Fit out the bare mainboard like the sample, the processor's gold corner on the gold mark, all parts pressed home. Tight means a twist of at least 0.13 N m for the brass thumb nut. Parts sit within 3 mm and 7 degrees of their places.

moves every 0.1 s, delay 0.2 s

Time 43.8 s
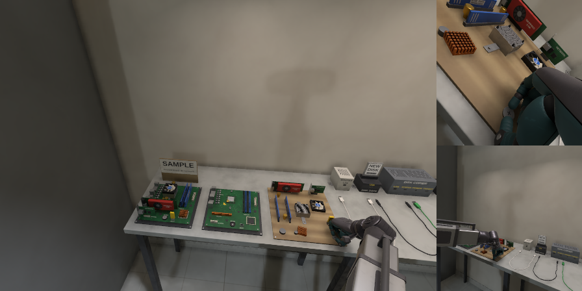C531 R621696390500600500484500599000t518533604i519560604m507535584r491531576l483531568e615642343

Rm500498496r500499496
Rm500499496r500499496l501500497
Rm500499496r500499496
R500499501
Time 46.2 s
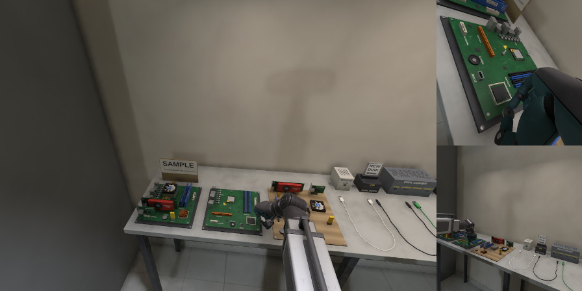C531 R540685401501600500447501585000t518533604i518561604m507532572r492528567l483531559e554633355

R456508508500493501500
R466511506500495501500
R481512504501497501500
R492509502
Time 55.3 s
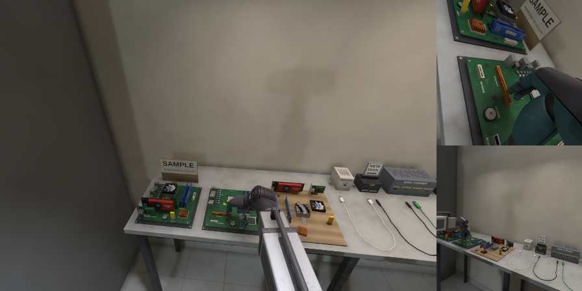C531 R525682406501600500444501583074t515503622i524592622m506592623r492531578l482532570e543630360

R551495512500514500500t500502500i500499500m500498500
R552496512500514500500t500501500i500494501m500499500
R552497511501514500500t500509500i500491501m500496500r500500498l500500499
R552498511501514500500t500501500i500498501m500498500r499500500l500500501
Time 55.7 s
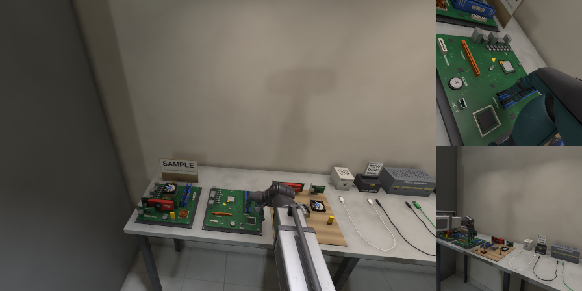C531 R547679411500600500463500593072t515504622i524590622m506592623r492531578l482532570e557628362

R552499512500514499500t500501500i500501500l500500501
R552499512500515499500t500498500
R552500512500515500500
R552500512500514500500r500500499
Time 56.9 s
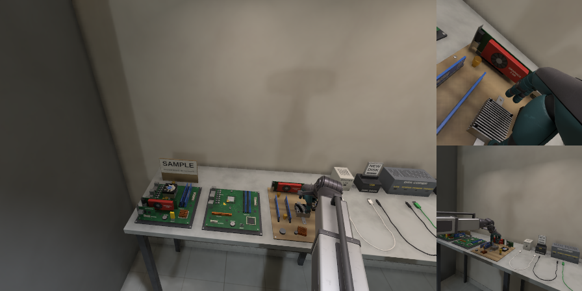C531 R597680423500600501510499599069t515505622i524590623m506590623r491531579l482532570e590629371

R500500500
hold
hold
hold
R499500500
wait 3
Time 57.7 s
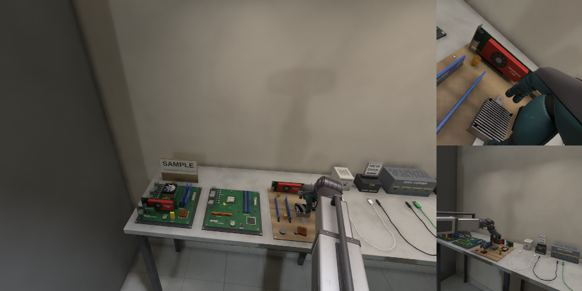C531 R597680423500600501510499599069t515505622i524590623m506590623r491531579l482532570e590629371

R500505501
R500510502
R499512502
R499513501499500500500
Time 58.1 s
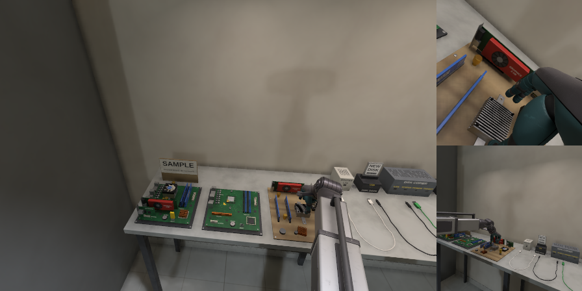C531 R597683423500600501510499599069t515505622i524590623m506590623r491531579l482532570e590631371

R500512501
R500511501
R500508501
R500505501
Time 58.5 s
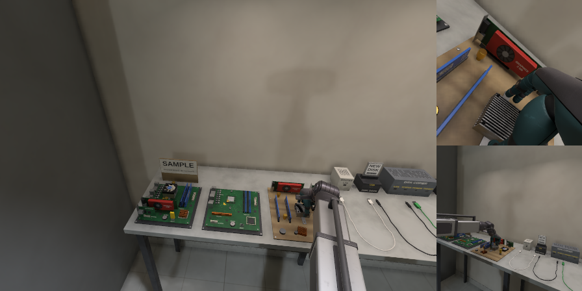C531 R597688423500600500510500599069t515505622i524589623m506590623r491531579l482532570e590635371

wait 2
R500500500
hold
Rt500502500m500498500
Rt500505500i500496500m500495500
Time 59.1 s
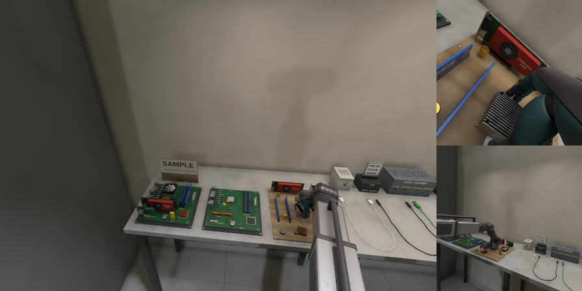C531 R597689423500600500510500599067t515506622i524589623m506589623r491531579l482532570e590636371

Rm500495500
Rt500504500i500496500m500495500
Ri500495500m500495500
Ri500494500m500495500
Rt500502500i500495500m501500500
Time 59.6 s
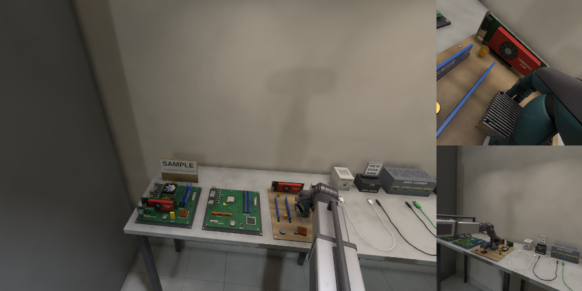C531 R597689423500600500510500599058t515511622i524584623m506583623r491531579l482532570e590636372

Rt500499500i500499500m500499500
Rt500508499i500497500m500496499r500500498l501500499
Rt501517498i499493500m500491499r501499496l501499496
Rt501522496i499489500m500489498l502499496
Rr500499496l502499496
Rt501522496i499488499m499487498r500499496l502500496
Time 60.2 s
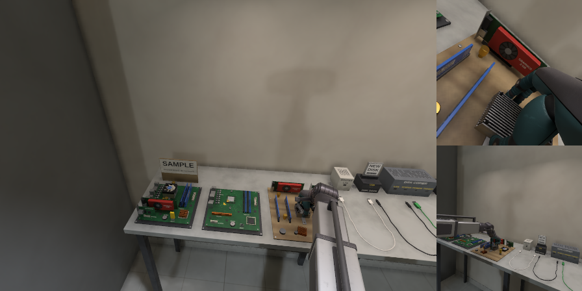C531 R597689423500600500510500599053t515512622i524581623m506581623r492531576l482531568e590636371

Rr500499496l501499496
Rr500499496l501499496
R500499501m500488497r500499496l501499496
R500495501r500499496
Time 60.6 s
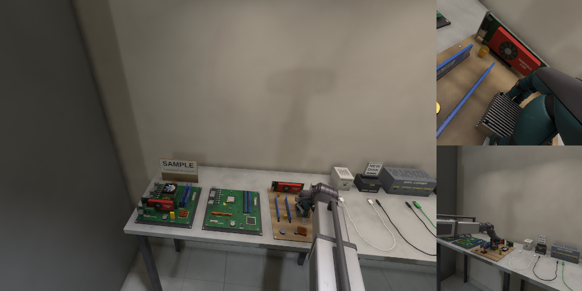C531 R597689423500600500510500599052t515512622i523580623m506580623r492530572l484530563e590636371

R499489500r500499496
R494479501t501523495r500499496l500501499
R486472504
R472472507
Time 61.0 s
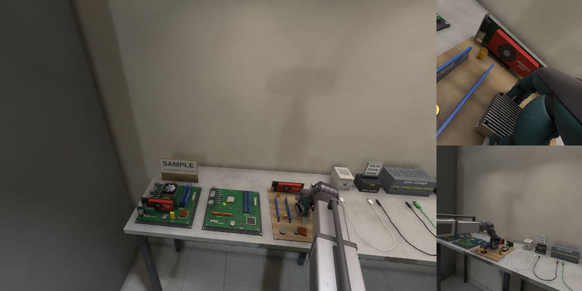C531 R596685423500600500510500599053t515512622i523580623m506580623r492528568l484530559e589632371

R461477509r500500497l500501499
R454484510
R452491511
R450495511
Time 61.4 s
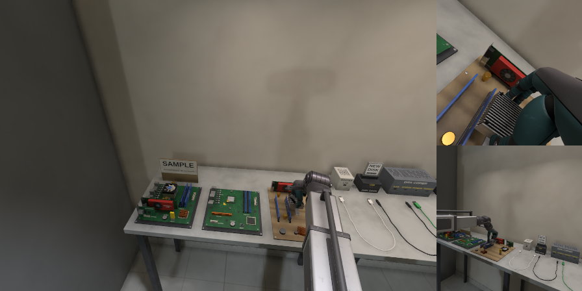C531 R582674426500600500510500599052t515512622i523580623m506580623r492528566l483531557e575623374

R450498511
R450501511r500501498
R451503511
R450505511
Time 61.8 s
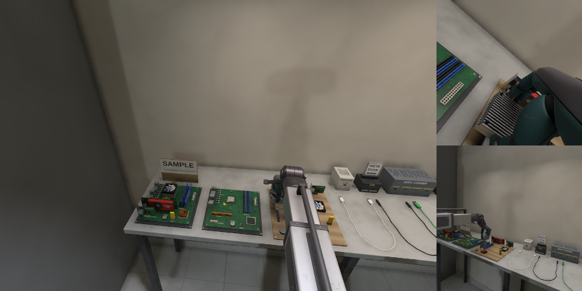C531 R560672430501600500510500599052t515512622i523580623m506580623r492528565l483531556e557623378

R450506511
R452507511
R452509511
R454510511
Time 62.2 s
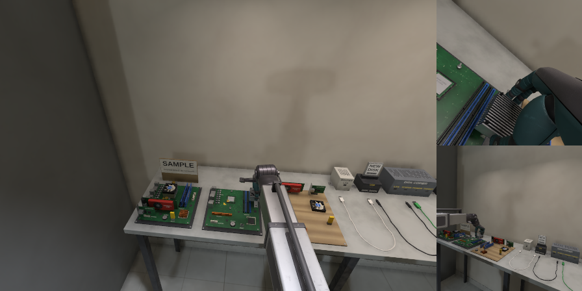C531 R535675435500600500510500599052t515512622i523580623m506580623r492529564l483531556e538625382

R459510510
R471508507
R483506504
R493503501
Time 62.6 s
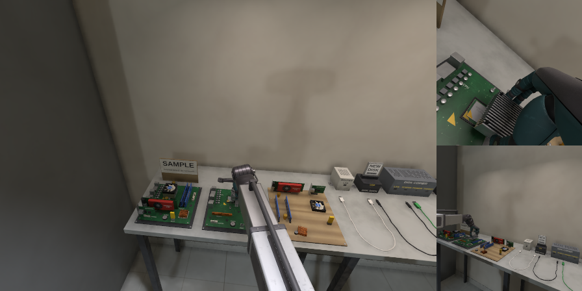C531 R517680439500600500510500599052t515512622i523580623m506580623r492529564l483531556e523629386

hold
hold
hold
hold
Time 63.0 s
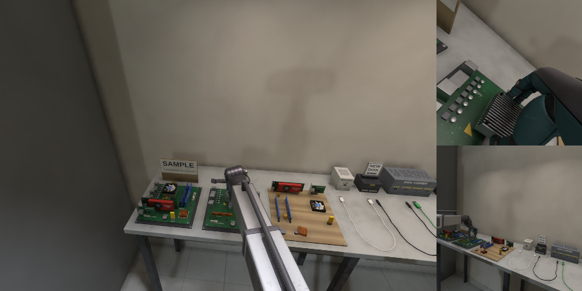C531 R515681439500600500510500599052t515512622i523580623m506580623r492529564l483531556e521629387

hold
R502499501
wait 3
R501501501
R500502502500499500500
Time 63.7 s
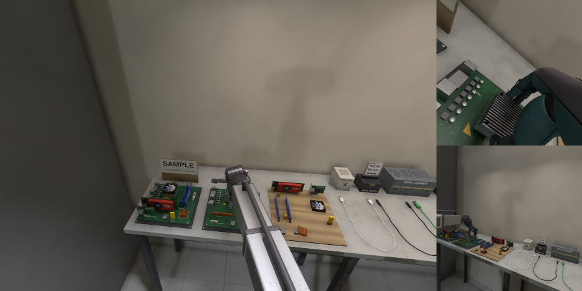C531 R515680439500600500510500599052t515512622i523580623m506580623r492529564l483531556e522629387

R500502502
R501502501
R501503500
R501504500
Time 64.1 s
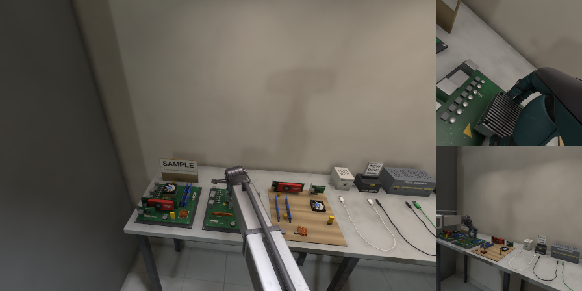C531 R515682440500600500509500600052t515513622i523580623m506580623r492529564l483531556e522630387

R501504500
R501504501
R501504501
R501504500
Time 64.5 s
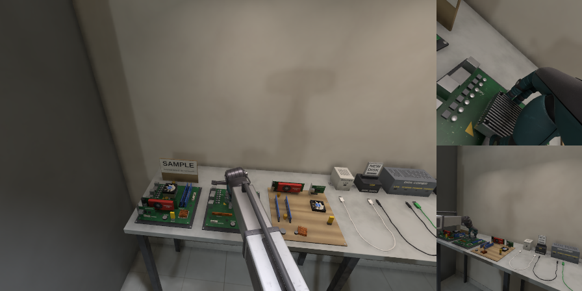C531 R515684440500600500509500600052t515512622i523580623m506580623r492529564l483531556e522632387

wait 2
Rt500517497i500491499m500491498
Rt500506500i500497500m500497500r500500499
Rt500499500i500501500m500501500r500500501
Rr499500500
Rt500499500i500501500m500501500r500500499
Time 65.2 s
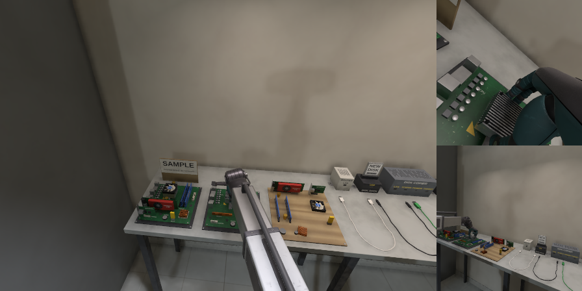C531 R515684440500600500509500600055t515512622i524582623m506581623r493529564l483531556e522633388

Rr500500499
Rt500497500i500503500m500503500
Rt500494499i500506500m500506500r500500503l500499504
Rt500496500i500505500l499500505
Rt500499500r499502509l499500506
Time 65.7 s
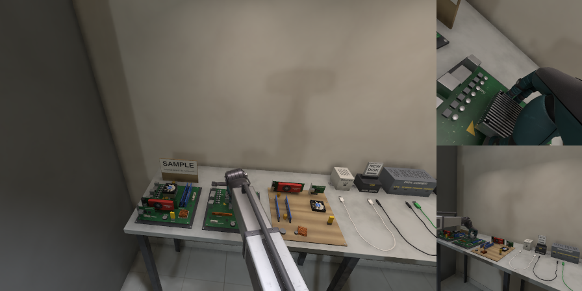C531 R515685440500600500509500600062t515508622i524585623m506585623r492528565l483531557e522633387

R501498501l500500506
R501494501r499502508l500501508
R501490500
R501488500l500501502
